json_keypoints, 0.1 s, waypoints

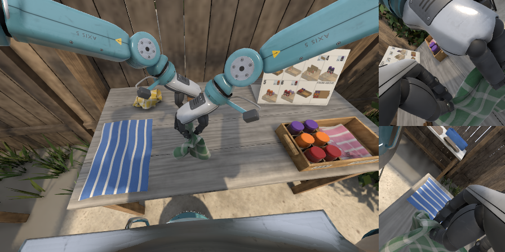R 357 -28 1054, -1 2 -100, -3 100 2, 8, tips 16 33 123, 21 54 125, 4 58 126. L 449 -30 1054, 0 -2 -100, -4 100 -2, 0, tips 16 -36 124, 21 -50 125, 6 -48 125. Base. Camera 129 -6 1394, 60 -5 -80, -8 -100 0
{"right": {"points": [357.3, -31.1, 1173.5, 357.1, -42.2, 1053.2, 356.2, -14.7, 1053.8], "thumb": [15.6, 33.4, 122.8], "index": [21.2, 54.2, 125.4], "middle": [3.7, 57.7, 126.2]}, "left": {"points": [448.8, -28.2, 1174.4, 448.2, -20.4, 1054.3, 449.0, -40.3, 1054.6], "thumb": [16.0, -36.3, 123.9], "index": [21.3, -50.0, 125.4], "middle": [5.8, -47.8, 125.1]}, "base": [0.0, 0.0, 0.000]}

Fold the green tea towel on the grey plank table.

{"right": {"points": [357.2, -30.8, 1173.1, 358.2, -62.2, 1052.3, 355.8, 5.9, 1053.8], "thumb": [15.6, 12.4, 124.8], "index": [21.2, 77.2, 125.4], "middle": [4.5, 75.0, 126.1]}, "left": {"points": [449.1, -27.8, 1174.3, 448.5, -19.5, 1054.1, 449.3, -40.3, 1054.5], "thumb": [19.1, -68.5, 108.4], "index": [18.5, -27.8, 113.3], "middle": [4.8, -36.3, 118.2]}, "base": [0.0, 0.3, 0.000]}
